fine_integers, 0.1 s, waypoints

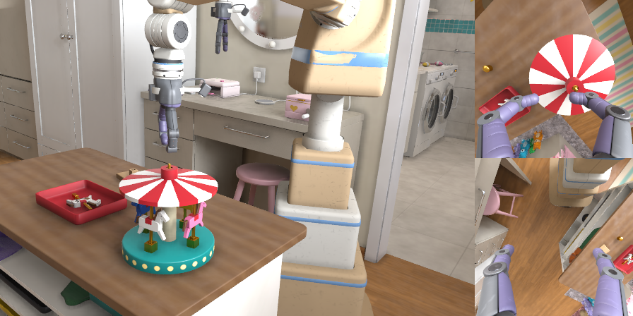R 364 -186 1093, 0 0 -100, 0 100 0, 126, tips 0 -74 146, 0 74 147. L 350 488 922, 0 0 -100, -46 89 0, 44, tips 0 31 130, 0 -30 131. Base. Camera 96 1317 1177, 12 -95 -30, -99 -14 5
36390,-18593,109300,-5,-31395,13,12610,0,-7439,14612,0,7365,14673,34957,48819,92191,-7345,30513,11,4373,0,3062,13009,0,-2971,13075,0,0,0

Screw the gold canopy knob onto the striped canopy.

36414,-18664,109276,-2,-31394,-25,12610,0,-7436,14613,0,7361,14675,37065,44243,91411,-7879,30395,4,4426,0,3051,13010,0,-2992,13072,1,1,0
